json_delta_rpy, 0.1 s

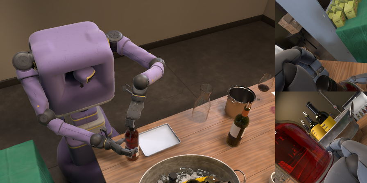R 590 136 866, 11 99 -1, 99 -11 1, 64, tips 17 2 105, 26 81 106, 7 81 106. L 596 130 1046, -1 0 -100, -76 66 1, 23, tips 14 -16 106, 26 -54 107, 7 -54 107. Camera 1294 -176 1948, -66 32 -68, 43 90 0

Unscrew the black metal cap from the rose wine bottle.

{"right": {"grip": 0.59}, "left": {"position": {"x": -0.2, "y": 0.7, "z": -0.5}, "rotation": {"roll": 0.0, "pitch": 0.1, "yaw": 6.4}, "grip": 0.09, "thumb": {"thumb_x": 0.5, "thumb_y": 1.3, "thumb_z": 0.5}}}
